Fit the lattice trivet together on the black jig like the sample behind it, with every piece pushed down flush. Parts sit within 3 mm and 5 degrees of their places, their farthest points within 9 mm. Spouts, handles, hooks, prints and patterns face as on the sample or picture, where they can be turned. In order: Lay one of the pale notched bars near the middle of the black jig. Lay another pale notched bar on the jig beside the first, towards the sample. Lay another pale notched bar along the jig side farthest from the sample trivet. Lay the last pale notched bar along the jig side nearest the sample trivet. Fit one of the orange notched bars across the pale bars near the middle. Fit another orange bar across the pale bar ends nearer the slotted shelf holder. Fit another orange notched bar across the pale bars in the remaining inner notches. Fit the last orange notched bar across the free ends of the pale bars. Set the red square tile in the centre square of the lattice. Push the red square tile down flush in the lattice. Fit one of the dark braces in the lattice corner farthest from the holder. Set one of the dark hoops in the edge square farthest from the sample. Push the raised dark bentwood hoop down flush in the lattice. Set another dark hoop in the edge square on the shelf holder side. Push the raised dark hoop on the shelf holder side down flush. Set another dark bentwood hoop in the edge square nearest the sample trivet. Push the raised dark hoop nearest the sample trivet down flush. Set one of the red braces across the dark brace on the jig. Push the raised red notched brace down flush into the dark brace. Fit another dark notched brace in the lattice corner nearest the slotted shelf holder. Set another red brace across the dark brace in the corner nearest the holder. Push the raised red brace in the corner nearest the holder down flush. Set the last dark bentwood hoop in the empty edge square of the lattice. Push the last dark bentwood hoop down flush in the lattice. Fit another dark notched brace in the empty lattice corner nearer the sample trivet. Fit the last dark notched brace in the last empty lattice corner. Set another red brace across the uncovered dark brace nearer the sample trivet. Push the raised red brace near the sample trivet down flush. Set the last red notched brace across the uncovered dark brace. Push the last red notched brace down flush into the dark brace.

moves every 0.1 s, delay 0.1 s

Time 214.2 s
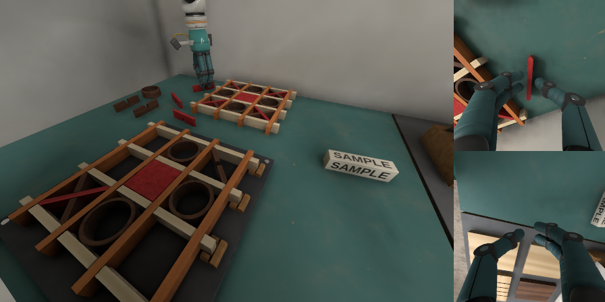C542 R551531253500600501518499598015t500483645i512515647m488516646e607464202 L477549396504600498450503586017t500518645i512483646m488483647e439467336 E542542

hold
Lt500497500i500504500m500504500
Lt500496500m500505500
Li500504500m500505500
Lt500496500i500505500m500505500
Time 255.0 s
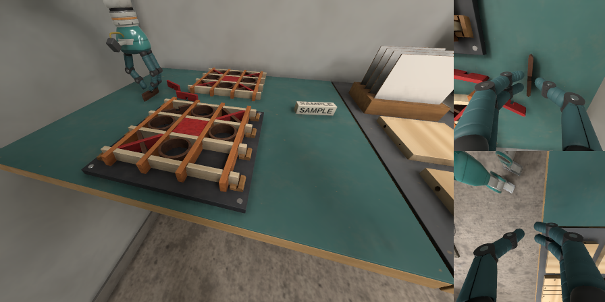C542 R551531253500600501518499598015t500483645i512515647m488516646e607465202 L435547382504600502403503523017t500518646i512484647m488483647e402451325 E542542

L500506500
hold
hold
hold
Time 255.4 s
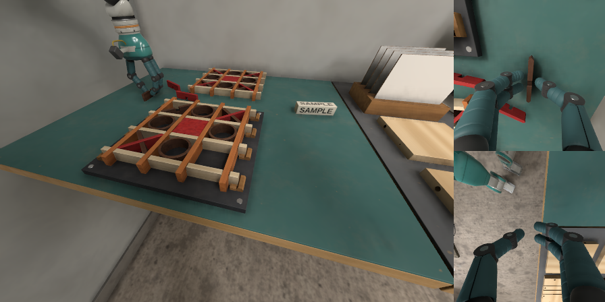C542 R551531253500600501518499598015t500483645i512515647m488516646e607465202 L435549382504600502403504523017t500518646i512484647m488483647e402452325 E542542

Lt500494500i500505500m500505500
hold
Li500505500m500505500
Lt500494500i500505500m500505500
Lt500495500i500505500m500505500
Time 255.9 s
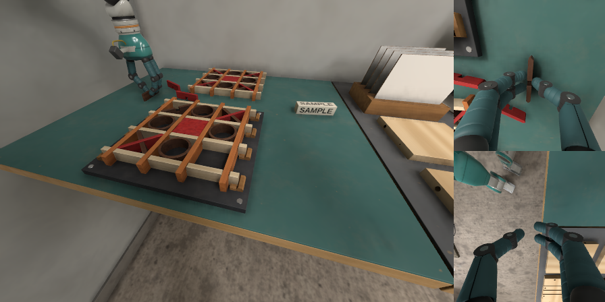C542 R551531253500600501518499598015t500483645i512515647m488516646e607465202 L435549382504600502403504523006t500512646i512489647m488489647e402452325 E542542

Lt500497500i500506500m500505500
Lt500493497i500505498m500505498
L500501500t500480489i500515493m500514493
Lt500470480i500523487m500523487
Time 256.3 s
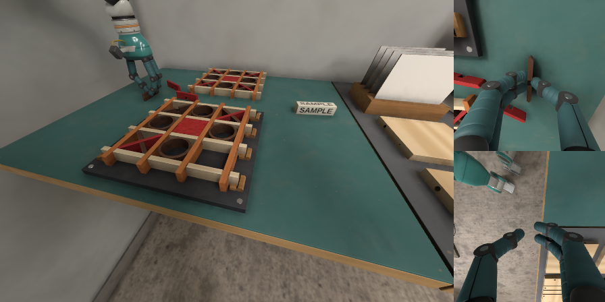C542 R551531253500600501518499598015t500483645i512515647m488516646e607465202 L435549382504600502403504523002t500510646i512491647m488491647e402452325 E542542

Lt500468478i500525485m500525486
Lt500468479i500526485m500525486
hold
Lt500469480
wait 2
L500490500
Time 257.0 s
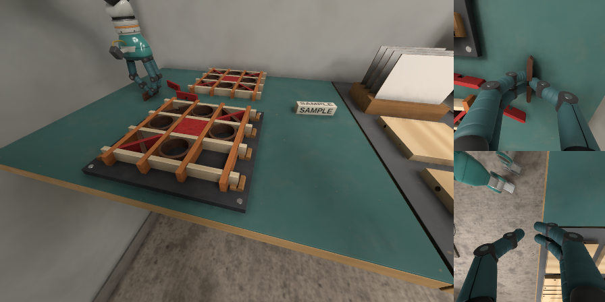C542 R551531253500600501518499598015t500483645i512515647m488516646e607465202 L435549382504600502403504523000t500508645i512491646m488491646e402452325 E542542

L502479498500501500500
L509474487499505500500
L518475473499509499500
L526483464499511499500
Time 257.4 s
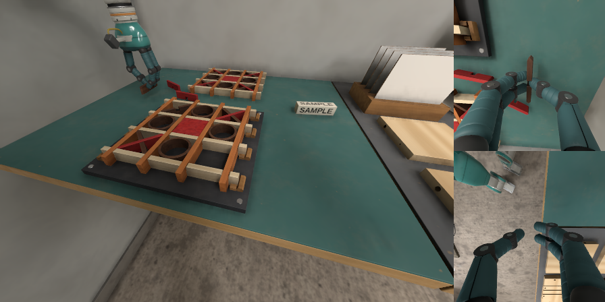C542 R551531253500600501518499598015t500483645i512515647m488516646e607465202 L438541378505600501404504528000t500508645i512491646m488491646e398447322 E542542

L530491457499512499500
L532497455499513499500
L532499455499513499500
L532499455499513499500
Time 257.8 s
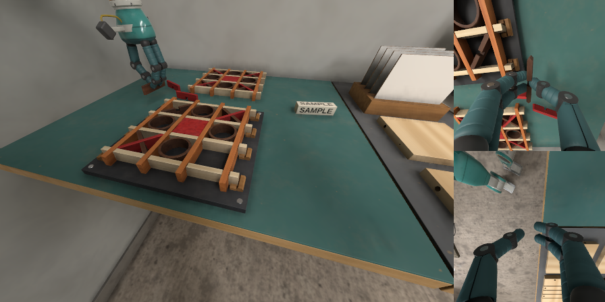C542 R551531253499600501518499598015t500483645i512515647m488516646e607465202 L451537360506600499411505546000t500508645i512491646m488491646e396445319 E542542

L531499455499513499500e506497504
L532500455498513499500e510498507
L532500455498513499500e513500509
L531501454498513499500e516502511
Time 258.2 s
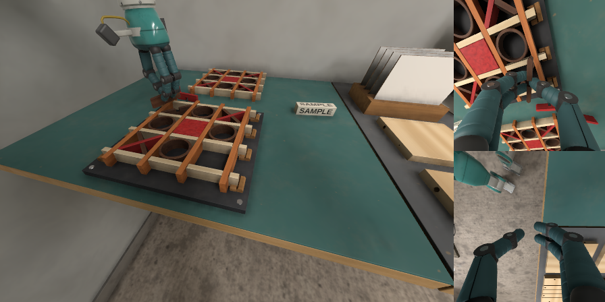C542 R551531253499600501518499598015t500483645i512515647m488516646e607465202 L466537340507600497422507562000t500508645i512491646m488491646e400445322 E542542

L532498455499513498500e521503512
L532500455499513499500e526504515
L532499456499513499500e531504516
L531501456499513498500e535505515
